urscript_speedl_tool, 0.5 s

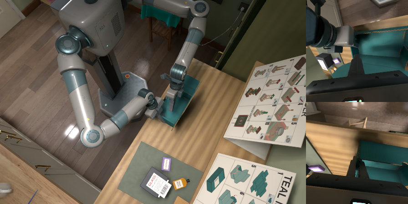R 55 1122 313, 40 87 -27, 53 2 85, 8. L 95 1021 350, -9 89 -45, 49 43 76, 0. Base. Camera 2053, -1 93 36, 100 1 0

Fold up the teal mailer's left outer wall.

speedl(in_tool([0.000, 0.000, 0.000, 0.00, 0.00, 0.00]), a=5) # right
rq_move(255) # right
speedl(in_tool([-0.001, -0.009, 0.082, 0.05, 0.06, -0.01]), a=5) # left
rq_move(255) # left
set_base([0.000, 0.000, 0.000])
